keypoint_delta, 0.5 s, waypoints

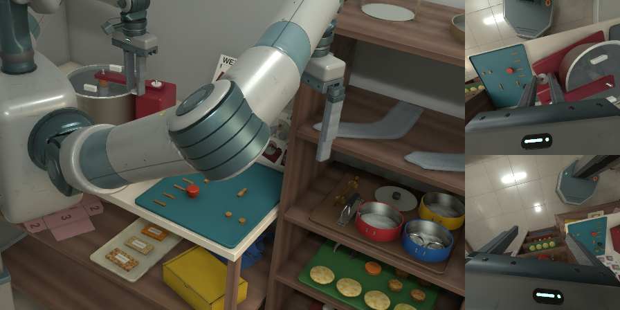R 154 516 899, 0 100 0, -60 0 80, 128. L -224 716 1461, 0 100 0, -81 0 59, 28. Base. Camera 1012, 4 53 85, 100 -7 0

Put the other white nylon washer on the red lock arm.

R500500500499499501499500501 L425455608511500492486500508 B500500500
